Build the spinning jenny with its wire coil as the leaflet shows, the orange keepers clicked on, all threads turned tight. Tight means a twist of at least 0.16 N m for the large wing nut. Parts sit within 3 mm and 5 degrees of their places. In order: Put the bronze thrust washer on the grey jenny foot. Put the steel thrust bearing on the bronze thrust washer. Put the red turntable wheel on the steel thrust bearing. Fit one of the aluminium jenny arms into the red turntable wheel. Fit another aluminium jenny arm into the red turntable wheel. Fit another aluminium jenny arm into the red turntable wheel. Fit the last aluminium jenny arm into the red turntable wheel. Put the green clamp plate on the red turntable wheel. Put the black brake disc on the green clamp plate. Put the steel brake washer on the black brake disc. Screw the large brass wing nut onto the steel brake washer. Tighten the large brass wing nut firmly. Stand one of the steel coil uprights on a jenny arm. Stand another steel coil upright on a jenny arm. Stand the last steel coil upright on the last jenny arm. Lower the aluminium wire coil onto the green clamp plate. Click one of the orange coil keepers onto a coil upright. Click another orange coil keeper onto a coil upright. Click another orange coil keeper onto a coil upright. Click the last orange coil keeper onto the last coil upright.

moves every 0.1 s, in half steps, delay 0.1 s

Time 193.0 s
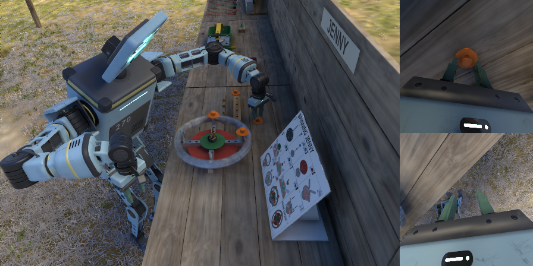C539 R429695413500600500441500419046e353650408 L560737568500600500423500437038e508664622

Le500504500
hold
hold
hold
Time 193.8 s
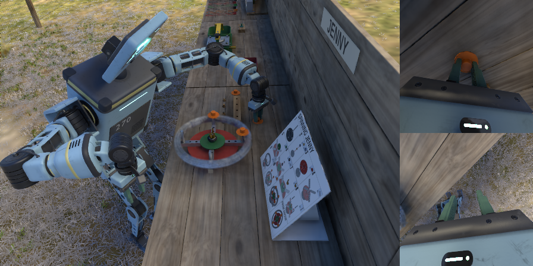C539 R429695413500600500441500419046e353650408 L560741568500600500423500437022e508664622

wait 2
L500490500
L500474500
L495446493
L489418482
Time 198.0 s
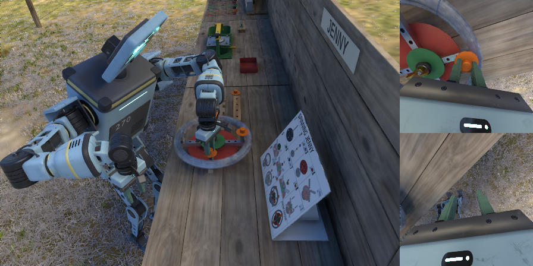C539 R429695413500600500441500419046e353650408 L494706473500600500442500419022e500644550

hold
hold
L500512503
L500504503
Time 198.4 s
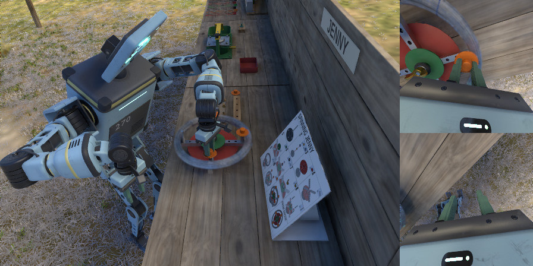C539 R429695413500600500441500419046e353650408 L494707473501600499442500419022e499644550

L501498501
L501494501
L500496500
hold
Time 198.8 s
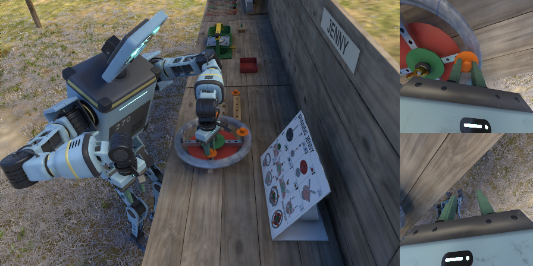C539 R429695413500600500441500419046e353650408 L494706473500600500442500419022e500644550

hold
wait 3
L500500500500500500516
hold
hold
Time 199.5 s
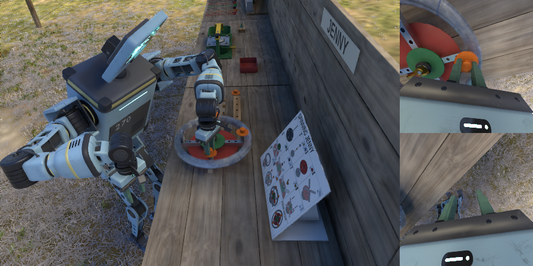C539 R429695413500600500441500419046e353650408 L494706473500600500442500419022e499643550

hold
hold
hold
L500490500
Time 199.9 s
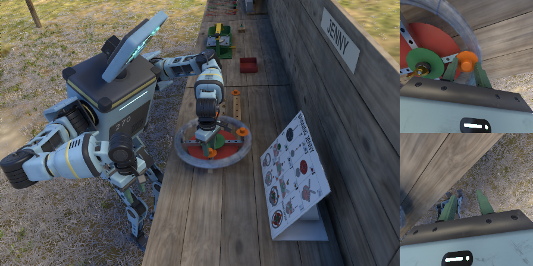C539 R429695413500600500441500419046e353650408 L494706473500600500442500419038e499643550

L500472500
L502446510
L505420524e498460526
L513424553e509456552
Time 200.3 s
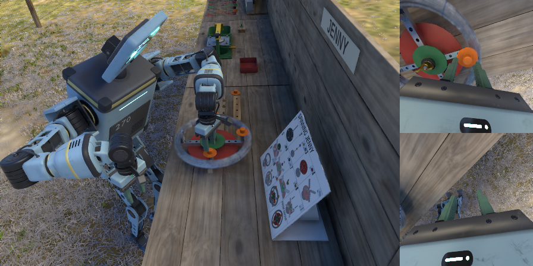C539 R429695412500600500441500419046e353650408 L494697475500600500442500419038e499641551

L523458590e528470588
L530492615e538490612
L532514622e536504617
L533522623e528510621
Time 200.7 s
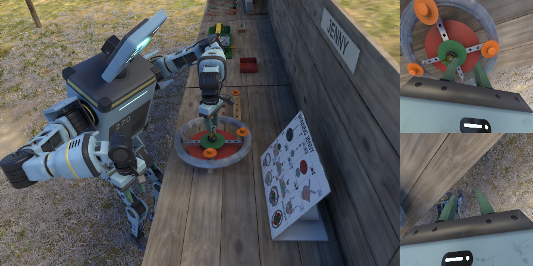C539 R429695413500600500441500419046e353649408 L499690495500600499442500419038e504634569

L532524622
L530524623
L530524620
L532524622e491528619
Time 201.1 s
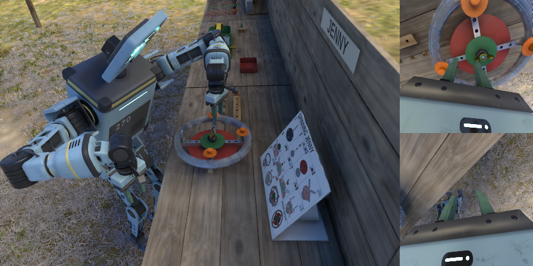C539 R429695413500600500441500419046e353650408 L506695521500600499442500419038e509638596

L532524622
L530524620
L530524623
L532522622
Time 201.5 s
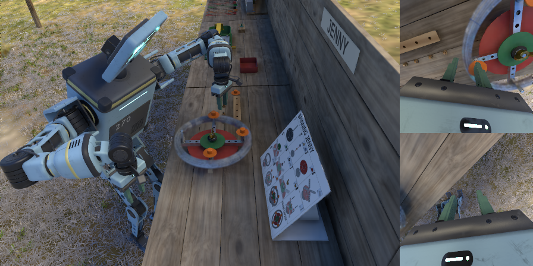C539 R429695413500600500441500419046e353650408 L513700548500600499442500419038e505647622

L530522620
L532524622
L532522622501500499500
L532522622
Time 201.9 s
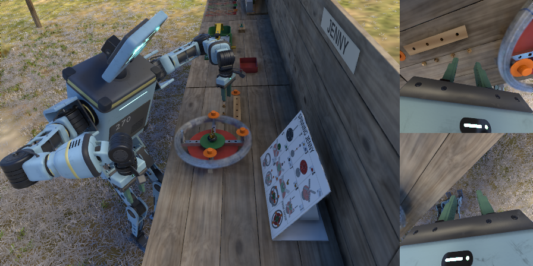C539 R429695413500600500441500419046e353650408 L520705575500600499442499419038e494659645

L532524622
L533524620
L533522620
L530522620e446536532
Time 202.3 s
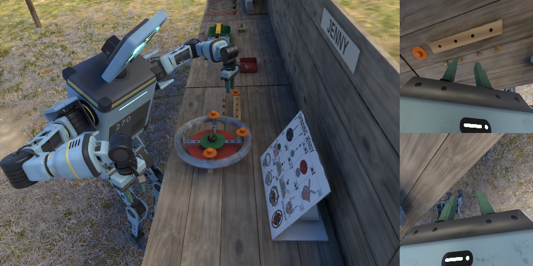C539 R429695413500600500441500419046e353650408 L527710602500600499442499419038e480670659

L530522620e452534526
L532524619e461524519
L533528620e468518514
L528546605e474514511
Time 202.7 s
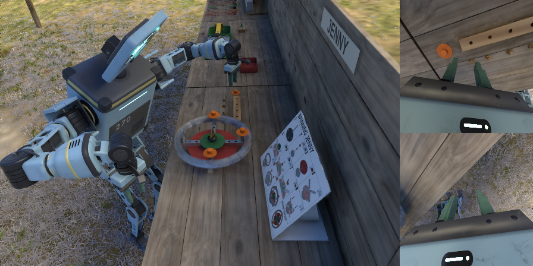C539 R429695413500600500441500419046e353650408 L534715629500600499442499419038e469677665

L523570581e483510506
L516574553e492506503
L510562525e496504502
L505540507
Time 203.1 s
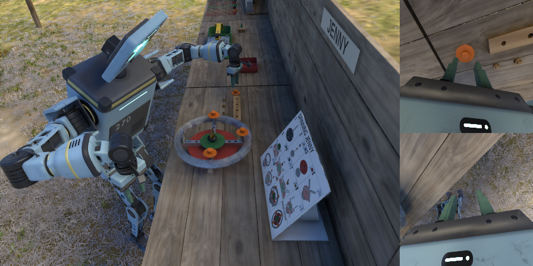C539 R429695413500600500441500419046e353649408 L538729645499600500442499419038e464679667

L503514500501500499500
hold
hold
hold
hold
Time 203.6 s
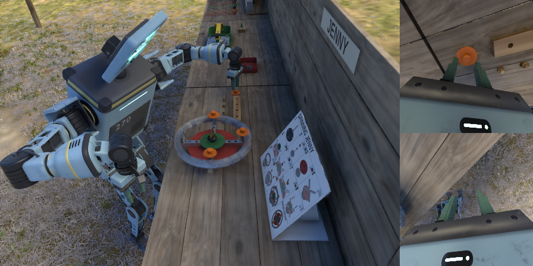C539 R429695413500600500441500419046e353650408 L539733645500600500441500419038e464679667

L501500499
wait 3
L500514497
L501530496
L501536499
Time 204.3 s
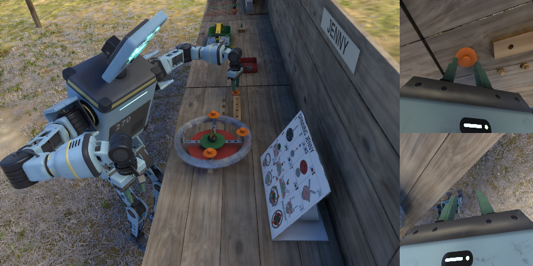C539 R429695413500600500441500419046e353650408 L539735644500600500441500419038e464679667

L500534500
L500520500
L500506500
hold
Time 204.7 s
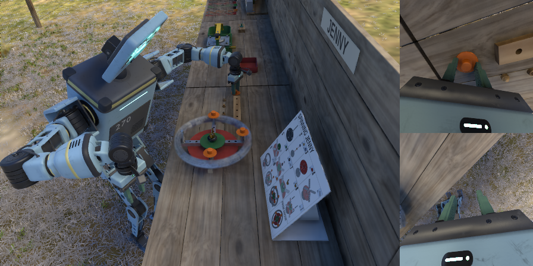C539 R429695413500600500441500419046e353650408 L539740644500600500441500419038e465679666

hold
hold
L500500500500500500462
hold
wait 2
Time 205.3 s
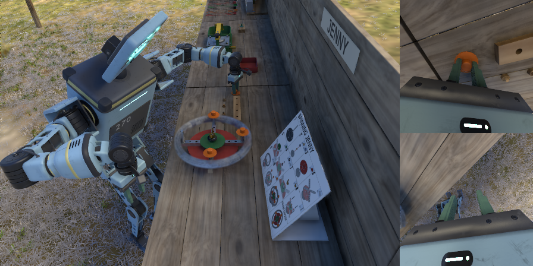C539 R429695413500600500441500419046e353650408 L539740644500600500441500419023e465679666

L500496500
L500482500
L497462494e497506500
L488438475500498500500e496502502
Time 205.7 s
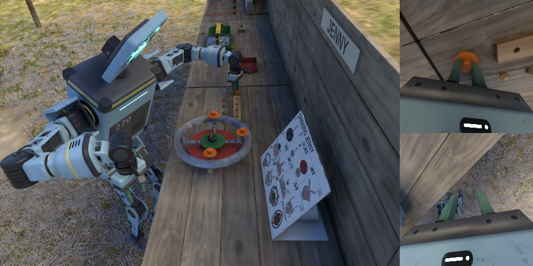C539 R429695413500600500441500419046e353650408 L539738644500600500441500419022e465679667

L477424451e500500500
L463436425501496501500
L454456406500494500500
L446468396499494501500e514496494
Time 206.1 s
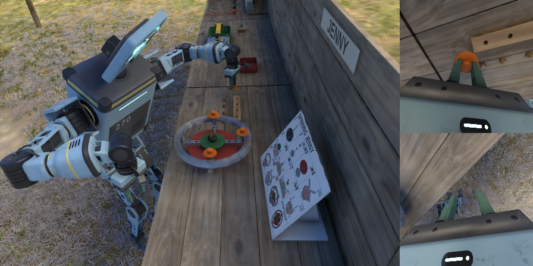C539 R429695413500600500441500419046e353650408 L533724631501600501444501417022e464679667

L445470395499494501500e524492489
L446470393499494501500e533486485
L448470392499494501500e542480481
L448470392499494501500e550474475
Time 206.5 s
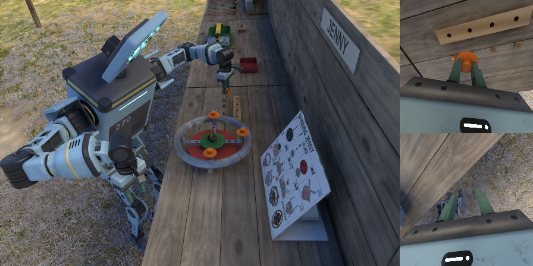C539 R429695413500600499441500419046e353650408 L521717608501600501448501415022e468677665

L446470393499494501500
L446470393499494501500
L446472393499494501500
L448470392499496501500
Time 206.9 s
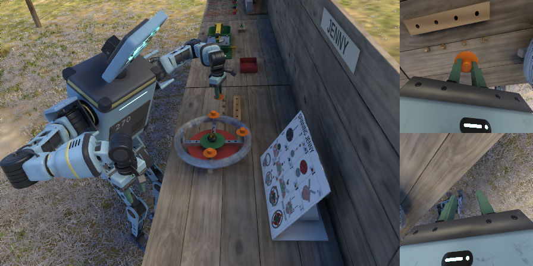C539 R429695413500600499441500419046e353650408 L509710586501600501452501413022e481670658

L446470390499496501500
L445470392499494501500e569434414
L446468390499494501500e563426403
L448468392499494501500e554428392
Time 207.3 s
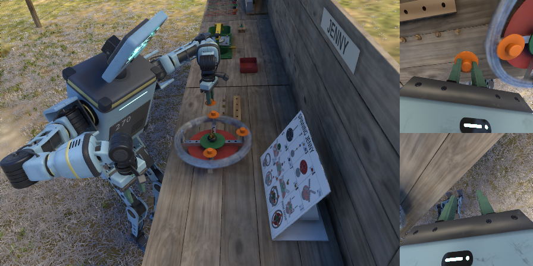C539 R429695413500600499441500419046e353650408 L497703562501600501455501411022e496657642

L446470390499494501500e545434384
L446470390497494503500e532438380
L445470392497494503500e519442376
L446468390499494501500
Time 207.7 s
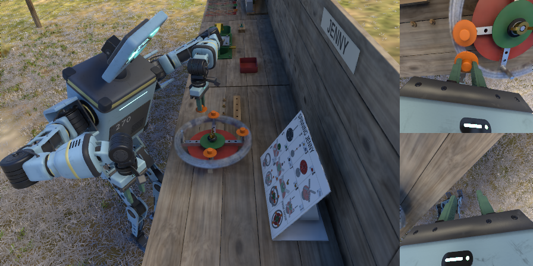C539 R429695413500600499441500419046e353650408 L485697539500600501459501409022e506642617

L448470392499494501500
L448484397499494501500
L454500408500494500500e486474394
L469518442
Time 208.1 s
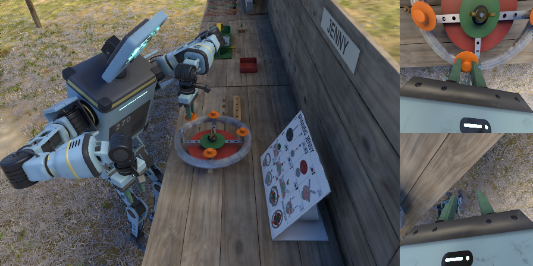C539 R429695413500600500441500419046e353650408 L474692517500600501463501407022e507632589

L488530475
L498524496497500500500
L501508501
hold
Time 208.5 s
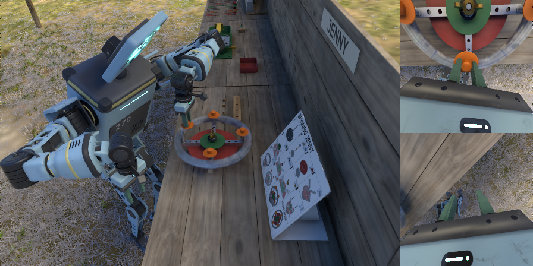C539 R429695413500600500441500419046e353650408 L471697511500600501464501407022e505632579

hold
L487502496
L474508495
L467516494
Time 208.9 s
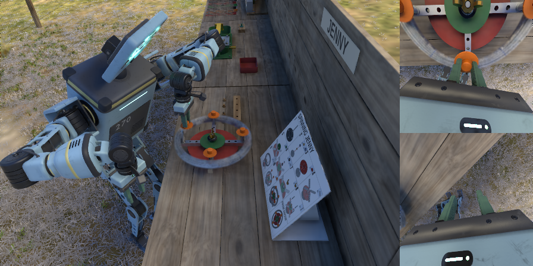C539 R429695413500600500441500419046e353650408 L469697511500600500464500407022e505632579

L469522496
L480524498
L493524499
L500524500
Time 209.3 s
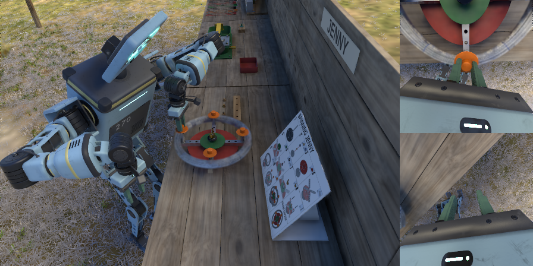C539 R429695413500600500441500419046e353650408 L464702510500600501464501407022e505632574

L500522500
L500520500
L500520500
L500520500
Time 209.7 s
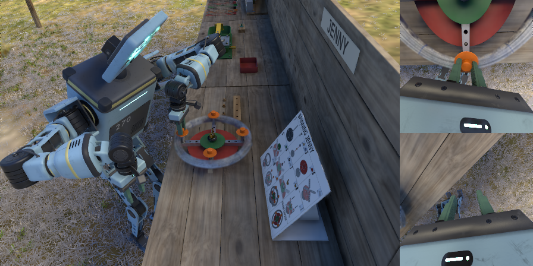C539 R429695413500600500441500419046e353650408 L464706510500600500464500407022e506635573

L500522500
L503520500e500504494
hold
L503510500
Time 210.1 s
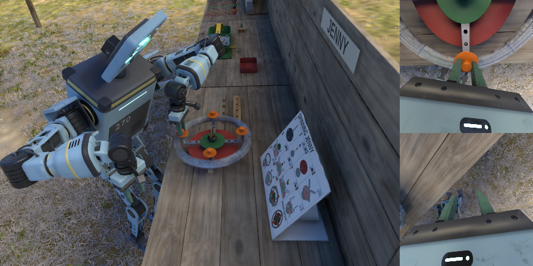C539 R429695413500600500441500419046e353650408 L463707510500600500464500407022e506635573

L501502501
L501496501
L501494501
L501498501
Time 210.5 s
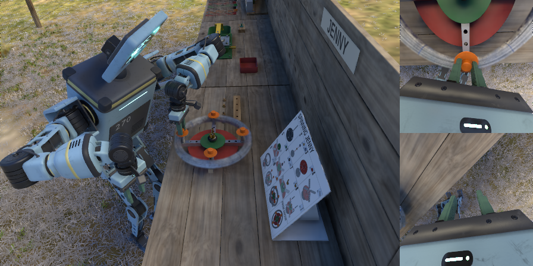C539 R429695413500600500441500419046e353650408 L464706510500600500464500407022e505635573

hold
L500498500
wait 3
L500498500500500500515
hold
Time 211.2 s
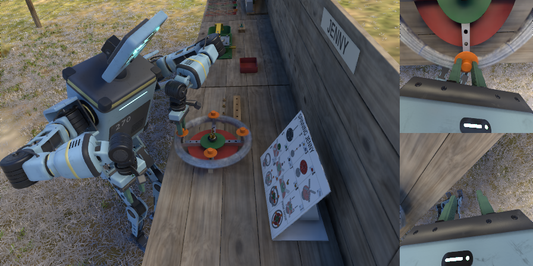C539 R429695413500600500441500419046e353650408 L464706510500600500464500407022e505635573

L500500500
hold
L500492500
L500478500
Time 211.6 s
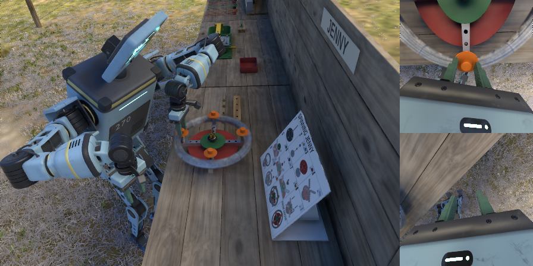C539 R429695413500600500441500419046e353650408 L464706510500600500464500407037e505635573

L507458507
L519442520
L540444539e503484568
L565468562e509502593
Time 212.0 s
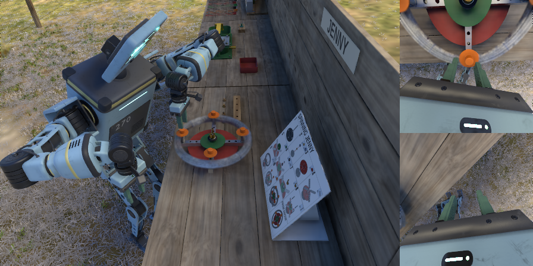C539 R429695412500600500441500419046e353650408 L467696513500600500464500407037e505632578

L578486578e513522607
L581490580e507528610
L581492580e500532606
L581490580e493534602
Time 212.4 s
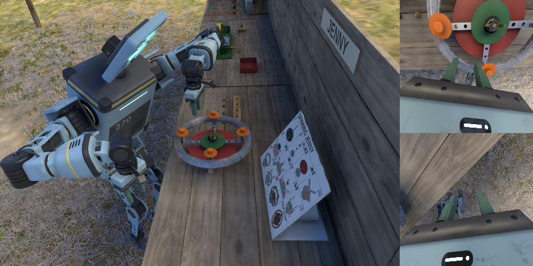C539 R429695413500600500441500419046e353650408 L484692529500600500464500407037e507635600

L581490580e487534594
L582492579e482534587
L579498576
L574506571
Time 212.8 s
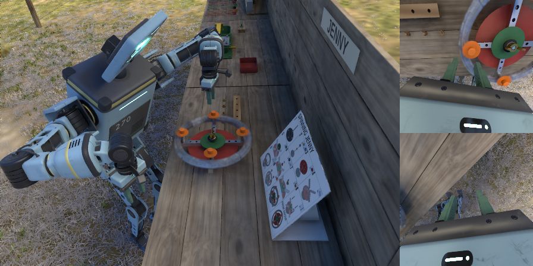C539 R429695413500600500441500419046e353649408 L501690547499600500464500407037e504642622

L556516554
L531528528
L509526508
L500512500
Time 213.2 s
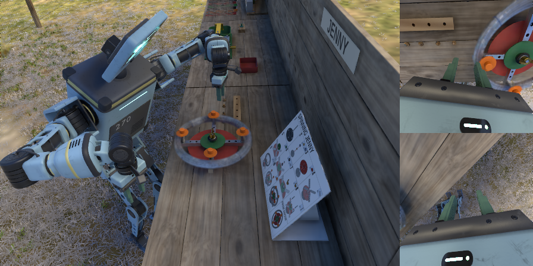C539 R429695413500600500441500419046e353650408 L511694556499600500464500407037e501650632

hold
hold
hold
hold
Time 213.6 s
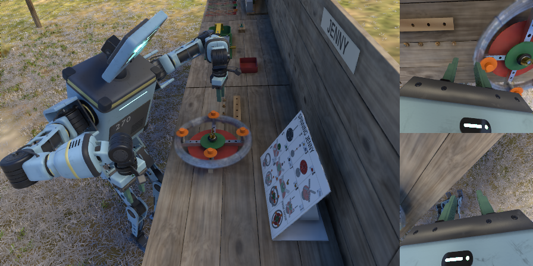C539 R429695413500600500441500419046e353650408 L511695556500600500464500407037e501650632

hold
hold
hold
hold
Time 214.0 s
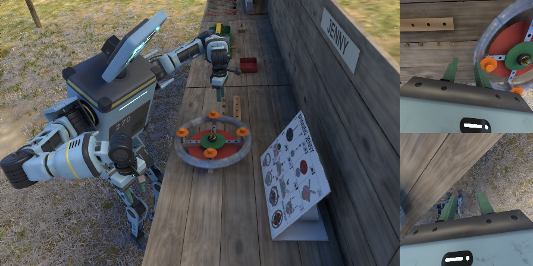C539 R429695413500600500441500419046e353650408 L511695556500600501464500407037e501650632

done
